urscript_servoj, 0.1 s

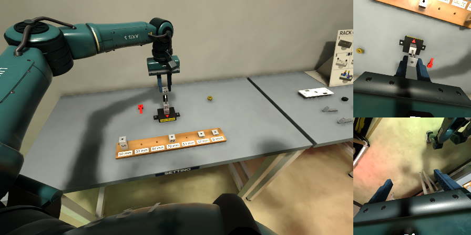R joints 125 -3 62 118 46 95 54, 133 -480 361, 0 0 -100, 0 100 0, 110. L joints 99 31 -104 65 -79 85 -119, 588 226 157, 1 -1 -100, -48 88 -1, 23. Torso joints 419. Base. Head 18 44. Camera 107 25 500, 68 22 -70, 30 -95 0
servoj([2.1845, -0.0490, 1.0896, 2.0655, 0.7953, 1.6527, 0.9359]) # right
rq_move(0) # right
servoj([1.7328, 0.5395, -1.8065, 1.1302, -1.3782, 1.4836, -2.0756]) # left
rq_move(201) # left
set_torso([0.419])
set_base([0.000, 0.000, 0.0000])
set_head([0.3069, 0.7753])

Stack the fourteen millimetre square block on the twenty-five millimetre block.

servoj([1.7235, 0.5438, -1.8087, 1.1385, -1.3834, 1.4726, -2.0711]) # left
rq_move(255) # left
set_head([0.3041, 0.7748])
